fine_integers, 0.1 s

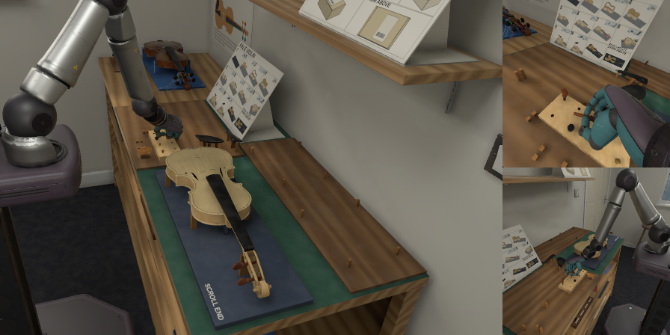R 451 313 43, -9 41 -91, 98 21 0, 0, tips 18 36 106, 19 53 108, 6 43 68, -10 41 60, -21 40 54. Base. Camera 159 -1068 775, 36 78 -52, 92 -37 8
45097,31346,4312,-17453,-21623,-3841,0,1780,3581,10604,1899,5271,10773,609,4340,6808,-965,4103,6025,-2119,3984,5448,0,0,0

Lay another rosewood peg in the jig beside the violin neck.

45190,31026,4919,-17456,-21578,-3716,0,1794,3811,10488,1907,4943,10574,597,4341,6862,-982,4050,6086,-2084,3985,5441,-1,-20,1
